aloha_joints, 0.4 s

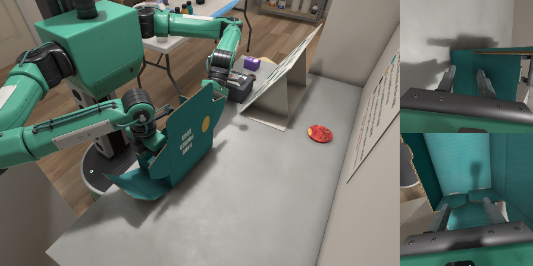R joints 93 49 -84 107 94 -96 -32, 562 -240 92, 1 1 -100, 100 0 1, 68. L joints 82 40 -79 108 -89 51 -121, 596 13 99, 21 -70 -68, -21 -71 67, 44. Torso joints 476. Base. Camera 965 -534 689, -42 56 -71, 81 59 -1
[1.433, 0.690, -1.380, 1.880, -1.547, 0.882, -2.119, 0.40, 1.630, 0.863, -1.473, 1.863, 1.643, -1.683, -0.561, 0.61, 0.476, 0.000, 0.000, 0.000]

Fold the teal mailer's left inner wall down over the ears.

[1.492, 0.583, -1.437, 1.880, -1.674, 0.953, -1.938, 0.40, 1.618, 0.865, -1.480, 1.866, 1.634, -1.671, -0.561, 0.61, 0.476, 0.000, 0.000, 0.001]
